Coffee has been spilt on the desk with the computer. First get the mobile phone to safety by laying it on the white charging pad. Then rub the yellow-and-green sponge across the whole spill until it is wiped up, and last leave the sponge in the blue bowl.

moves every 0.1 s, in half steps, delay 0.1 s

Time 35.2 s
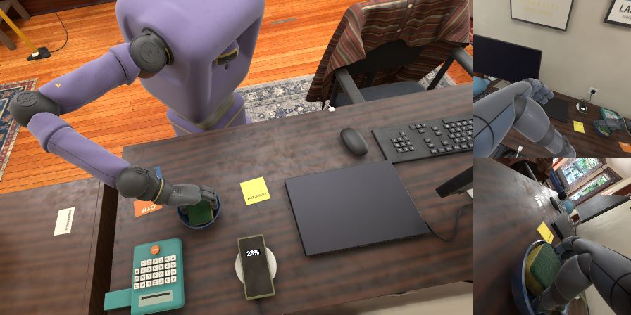C560 R456666303519595474597487521074t517495606i526585607m507585607e370602344 L537567410441564451433495574083t517511604i526408607m507408607e568602490

R504488501
R504472501t500499500i500501500m500501500
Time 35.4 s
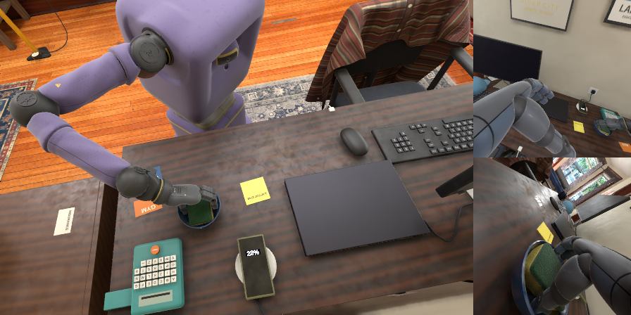C560 R456665303519595474597487521074t517495606i526585607m507585607e369602344 L537567410441564451433495574083t517511604i526408607m507408607e568602490

R506454502
R505438504t500497500i500504500m500504500
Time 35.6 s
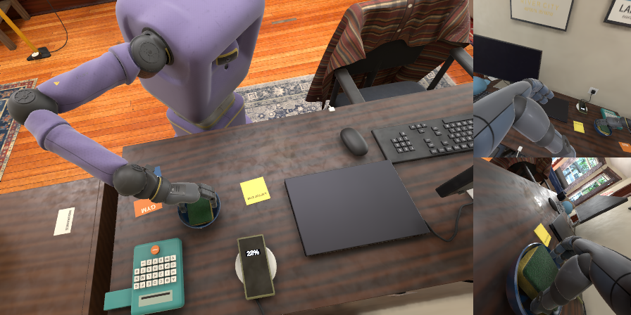C560 R456661303519595474597487521075t517495606i526586607m507586607e369601345 L537567410441564451433495574083t517511604i526408607m507408607e568602490

R501422508i500503500m500503500
R501414514t500496499i500504500m500504500
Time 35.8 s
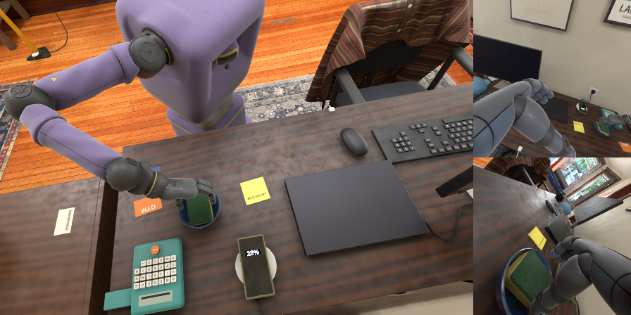C560 R455651304519595473597487521080t517492605i526588607m507588607e368597347 L537567410441564451433495574083t517511604i526408607m507408607e568602490

R500420516
R500432516t500497499i500503500m500503500
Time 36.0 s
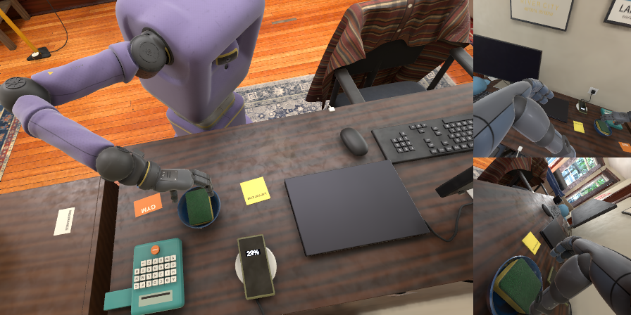C560 R455644305519595473597487521083t517491605i526590607m507590607e367596349 L537567410441564451433495574083t517511604i526408607m507408607e568602490

R500450513
R502468510
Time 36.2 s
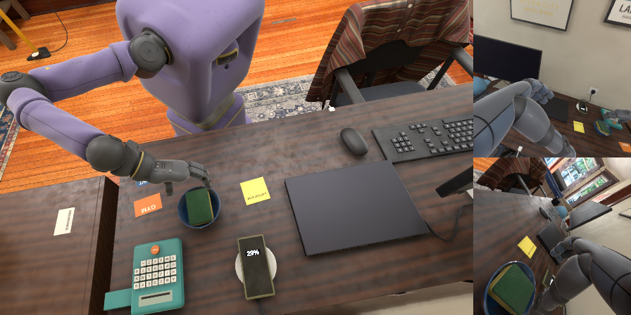C560 R454635307518595473597487521083t517489604i526591607m507591607e365593351 L537567410441564451433495574083t517511604i526408607m507408607e568602490

R505484504
R504496501
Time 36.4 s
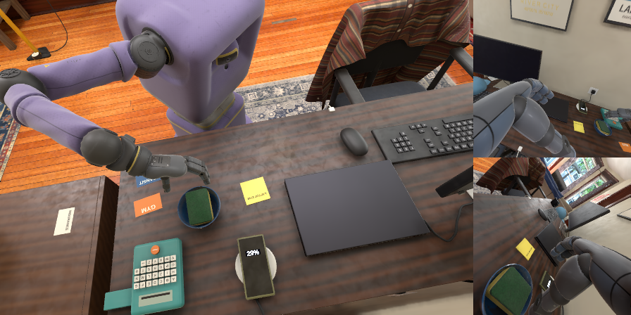C560 R454633308519595473597487521083t517489604i526592607m507592607e365593352 L537567410441564451433495574083t517511604i526408607m507408607e568602490

hold
hold
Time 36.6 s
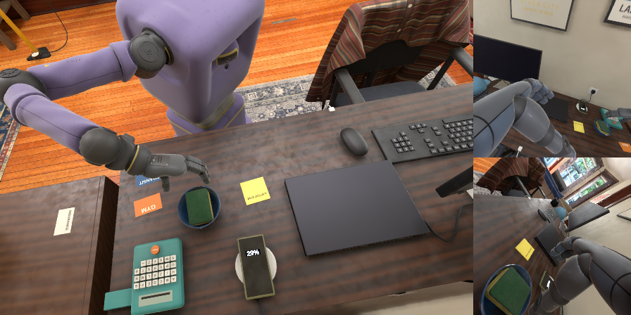C560 R454633307519595474597487521083t517489604i526592607m507592607e365593351 L537567410441564451433495574083t517511604i526408607m507408607e568602490

hold
hold
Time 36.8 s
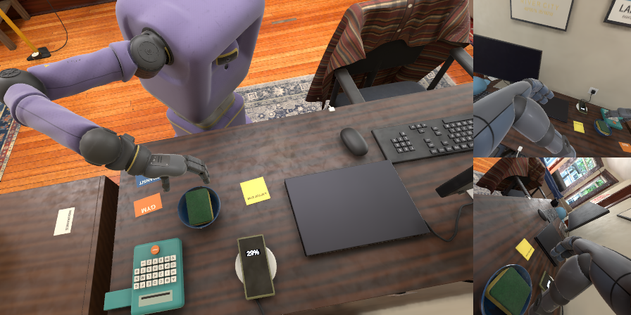C560 R454633307519595474597487521083t517489604i526592607m507592607e365593352 L537567410441564451433495574083t517511604i526408607m507408607e568602490

hold
hold
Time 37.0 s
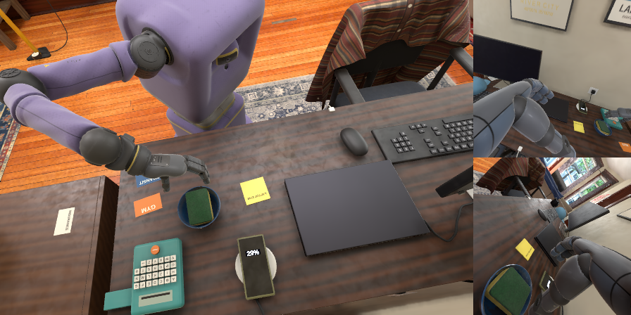C560 R454633307519595474597487521083t517489604i526592607m507592607e365593352 L537567410441564451433495574083t517511604i526408607m507408607e568602490

hold
hold
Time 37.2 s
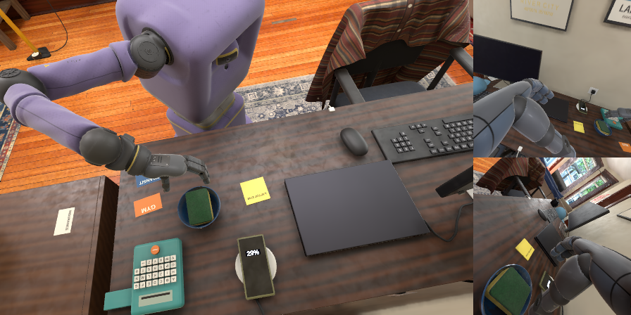C560 R454633307519595474597487521083t517489604i526592607m507592607e365593352 L537567410441564451433495574083t517511604i526408607m507408607e568602490

hold
hold
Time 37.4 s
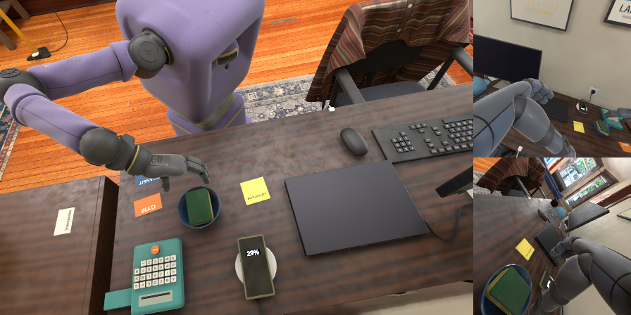C560 R454633307519595474597487521083t517489604i526592607m507592607e365593352 L537567410441564451433495574083t517511604i526408607m507408607e568602490

hold
hold
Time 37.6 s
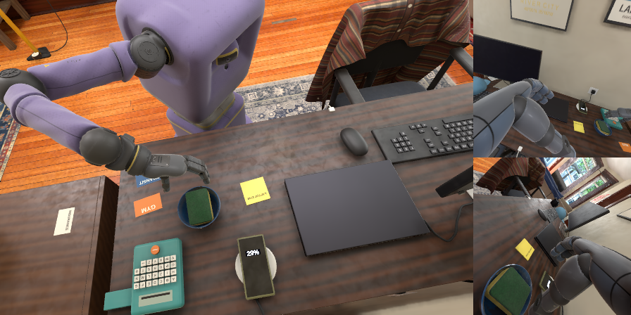C560 R454633307519595474597487521083t517489604i526592607m507592607e365593352 L537567410441564451433495574083t517511604i526408607m507408607e568602490

hold
hold
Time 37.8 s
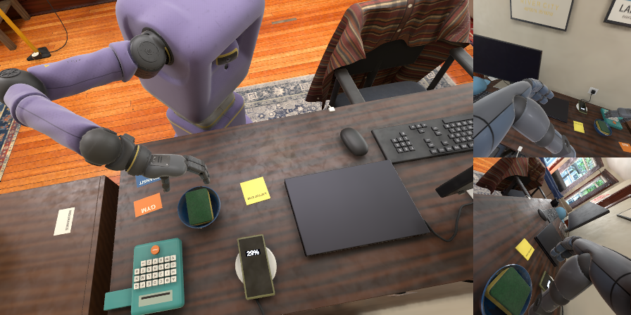C560 R454633307519595474597487521083t517489604i526592607m507592607e365593352 L537567410441564451433495574083t517511604i526408607m507408607e568602490

done
